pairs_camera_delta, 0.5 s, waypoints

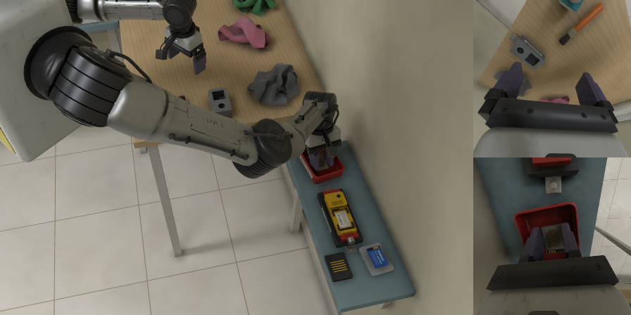R 235 10 1373, 12 83 54, -94 27 -20, 33. L -142 -277 1409, 2 61 79, -75 -52 41, 94. Base. Camera 1133, -2 -61 -79

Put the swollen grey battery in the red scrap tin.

R: position x=+0 y=+7 z=+10 rotation rx=+0.3 ry=-0.1 rz=-1.2 grip=-6 | L: position x=+1 y=+0 z=+0 rotation rx=-0.1 ry=+0.0 rz=+0.0 | base forward=+0 left=+0 turn_left=+0.0
